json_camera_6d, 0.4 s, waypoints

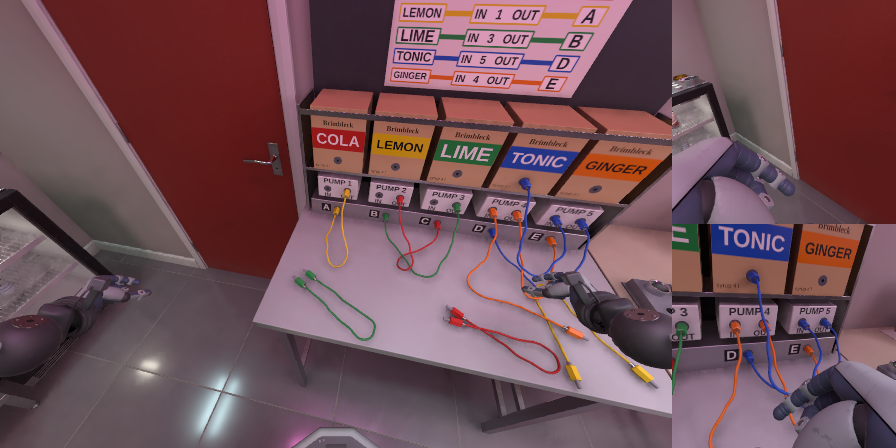R 416 127 518, -36 17 92, 82 -41 40, 16, tips 13 19 105, 13 60 105, 6 36 62, -9 34 56. L -411 133 514, 37 17 91, 82 41 -41, 16, tips 13 -19 105, 13 -60 105, 6 -36 62, -8 -34 56. Base. Head 0 45. Camera 648, 0 -71 -71
{"right": {"position": [0.416, 0.127, 0.518], "rotation": [-0.440, -0.898, -0.006, 0.821, -0.405, 0.403], "gripper": 0.016, "thumb": [0.013, 0.019, 0.105], "index": [0.013, 0.060, 0.105], "middle": [0.006, 0.036, 0.062], "ring": [-0.009, 0.034, 0.056]}, "left": {"position": [-0.411, 0.133, 0.514], "rotation": [0.442, -0.897, -0.013, 0.817, 0.408, -0.408], "gripper": 0.016, "thumb": [0.013, -0.019, 0.105], "index": [0.013, -0.060, 0.105], "middle": [0.006, -0.036, 0.062], "ring": [-0.008, -0.034, 0.056]}, "base": [0.000, 0.000, 0.000], "head": [0.001, 0.785]}

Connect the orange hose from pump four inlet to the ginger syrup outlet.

{"right": {"position": [0.417, 0.127, 0.519], "rotation": [-0.438, -0.899, -0.007, 0.821, -0.403, 0.405], "gripper": 0.017, "thumb": [0.012, 0.019, 0.105], "index": [0.013, 0.060, 0.105], "middle": [0.006, 0.036, 0.062], "ring": [-0.009, 0.034, 0.057]}, "left": {"position": [-0.410, 0.133, 0.514], "rotation": [0.442, -0.897, -0.013, 0.817, 0.409, -0.406], "gripper": 0.016, "thumb": [0.013, -0.019, 0.105], "index": [0.013, -0.059, 0.105], "middle": [0.006, -0.036, 0.062], "ring": [-0.009, -0.034, 0.056]}, "base": [0.001, -0.040, -0.028], "head": [0.001, 0.785]}
